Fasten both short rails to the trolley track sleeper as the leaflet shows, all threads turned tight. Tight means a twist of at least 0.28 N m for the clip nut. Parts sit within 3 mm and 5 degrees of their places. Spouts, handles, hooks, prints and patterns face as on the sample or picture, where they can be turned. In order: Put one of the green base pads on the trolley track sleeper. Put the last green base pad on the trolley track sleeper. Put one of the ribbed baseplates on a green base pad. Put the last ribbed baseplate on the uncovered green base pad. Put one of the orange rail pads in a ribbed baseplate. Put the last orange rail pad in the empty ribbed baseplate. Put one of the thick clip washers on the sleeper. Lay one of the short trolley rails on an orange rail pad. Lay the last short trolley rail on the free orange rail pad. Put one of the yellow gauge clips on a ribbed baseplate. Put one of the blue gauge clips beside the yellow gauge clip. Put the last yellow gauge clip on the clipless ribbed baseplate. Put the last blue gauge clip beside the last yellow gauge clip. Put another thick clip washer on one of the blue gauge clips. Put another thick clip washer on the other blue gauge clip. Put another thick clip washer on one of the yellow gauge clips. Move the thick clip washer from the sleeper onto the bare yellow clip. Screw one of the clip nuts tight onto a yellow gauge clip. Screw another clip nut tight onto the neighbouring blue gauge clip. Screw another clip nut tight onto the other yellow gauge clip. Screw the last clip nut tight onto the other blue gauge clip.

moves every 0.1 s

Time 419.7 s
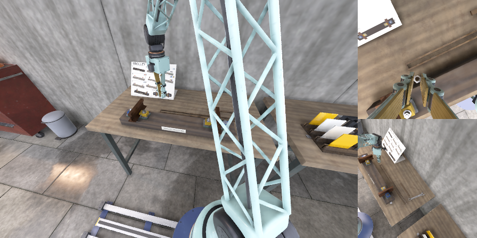C541 R468602431502600501575499434018e511462336 E480542

R440482479498462502500
R440483479498463502500
R440483479499463502500
R441483479499463501500
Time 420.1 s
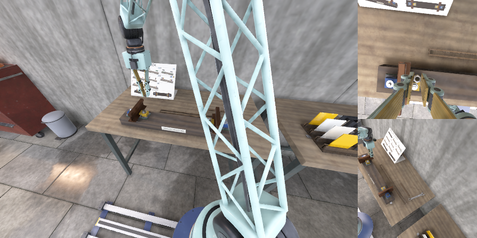C541 R443595423501600501599499483018e501462331 E480542

R443485480499465501500
R450495482499469502500
R458507485499474502500
R468524490499480502500
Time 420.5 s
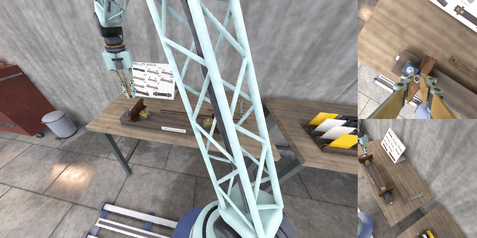C541 R423594415501600500596499526018e491465329 E480542

R477536493499486502500
R488540496499493502500
R495536498500497502500
R499526500
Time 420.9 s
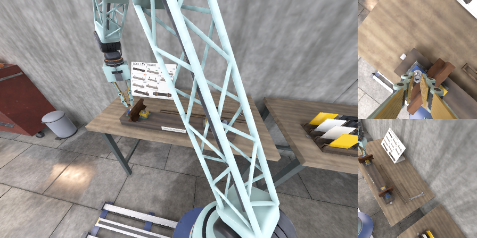C541 R418610414500600499593500536018e484470333 E480542

R500517500
R501506501
hold
hold
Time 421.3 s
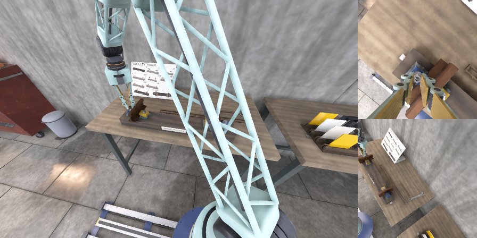C541 R419612414499600500593501536018e484470334 E480542

hold
R500503499
R500506499
R500507500
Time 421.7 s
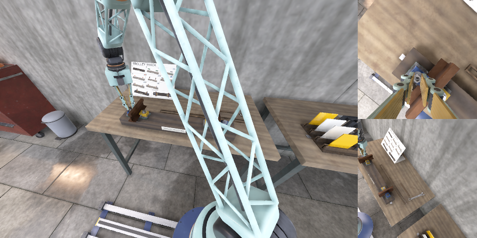C541 R419614414500600500593500536018e484471334 E480542

R500506500
hold
hold
R500501500
hold
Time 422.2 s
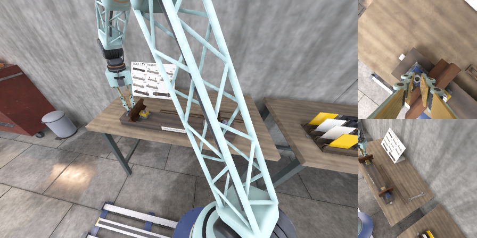C541 R419615414500600500593500536018e483471334 E480542

R500501500500503500500
R500501500500515500500
R500501500500529500500
R500501500500538500500
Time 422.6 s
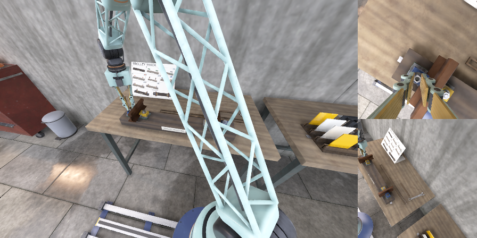C541 R419615414500600500599500515018e483471334 E480542

R500501500500542500500
R500501500500542500500
R500501500500542500500
R500501500500542500500
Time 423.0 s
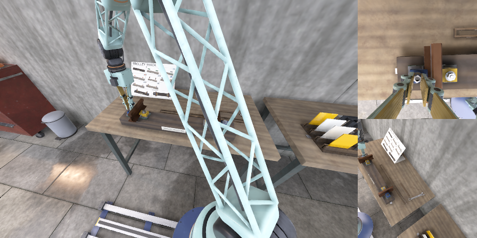C541 R419615414500600500593500463018e483471334 E480542

R500501500500542500500
R500501500500542500500
R500501500500542500500
R500501500500542500500
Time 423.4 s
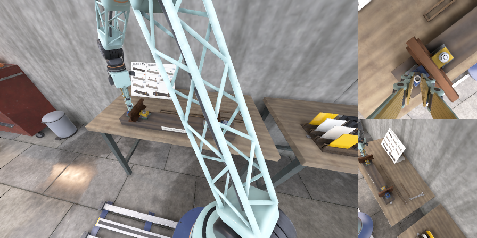C541 R419615414500600500548501412018e483471334 E480542

R500501500499541500500
R500501500499541500500
R500501500500542500500
R500501500500542500500
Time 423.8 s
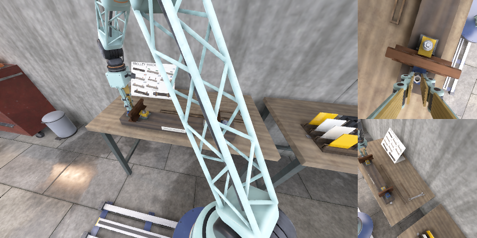C541 R419615414500600500489500401018e483471334 E480542

R500501500500541500500
R500501500500541500500
R500501500500541500500
R500501500500542500500
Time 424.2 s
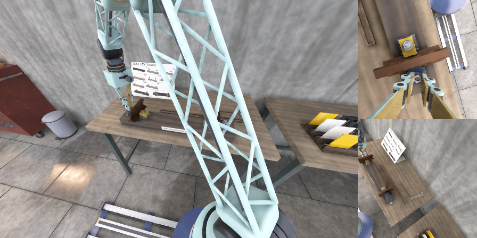C541 R419615414500600500434500425018e483471334 E480542

R500501500500542500500
R500501500500541500500
R500501500500541500500
R500501500500542500500
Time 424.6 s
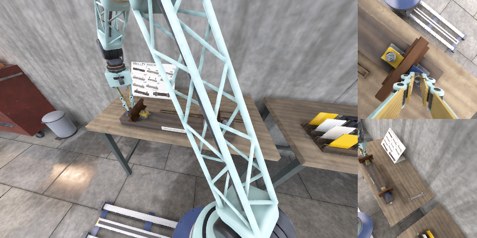C541 R419615414500600500403500476018e483471334 E480542

R500501500500542501500
R500501500500541500500
R500501500500541500500
R500501500500541500500
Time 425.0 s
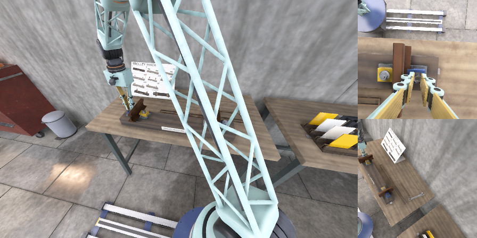C541 R419615414501600500407500536018e483471334 E480542

R500501500500542501500
R500501500500542501500
R500501500500541500500
R500501500500541500500
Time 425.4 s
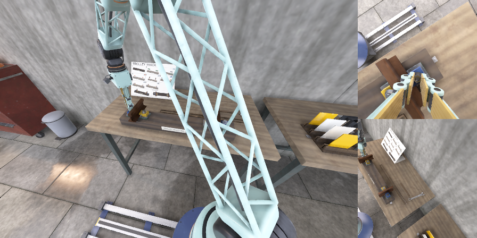C541 R419615414500600500444500583018e483471335 E480542

R500501500500542500500
R500501500500542500500
R500501500500541500500
R500501500500541500500
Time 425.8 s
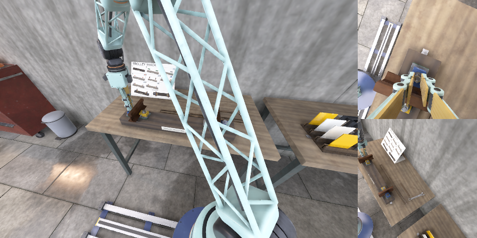C541 R419615414500600500502500600018e483471335 E480542

R500501500500542500500
R500501500500537500500
R500501500500529500500
R500501500500520500500
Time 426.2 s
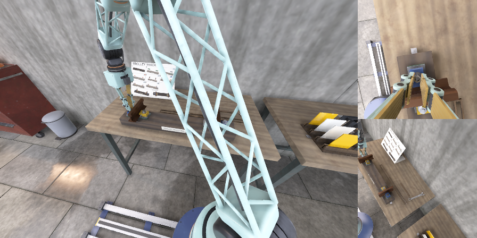C541 R419615414500600500552500585018e483471335 E480542

R500501500501513500510
R500501500500507500505
hold
hold
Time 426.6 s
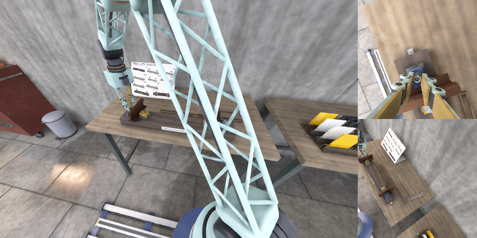C542 R419616414500600500563500578023e483471335 E480542

hold
hold
hold
R500495500500485500500
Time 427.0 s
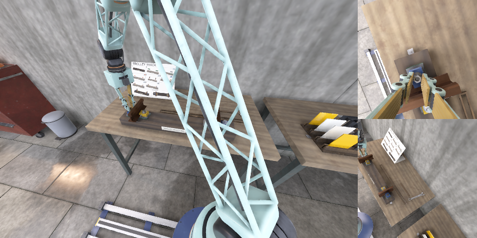C541 R419616414500600500561500579023e483471335 E480542

R500492500500471500500
R500493500500462500500
R500498500500460500500
R500500500500459500500
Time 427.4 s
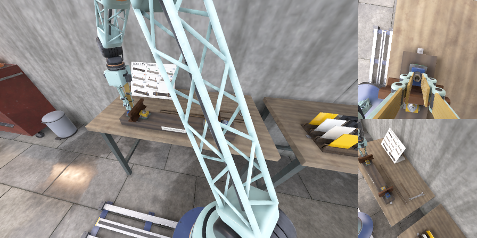C541 R419613414500600500518500598023e483471334 E480542

R500500500500458500500
R500500500500458500500
R500500500500459500500
R500500500500459500500
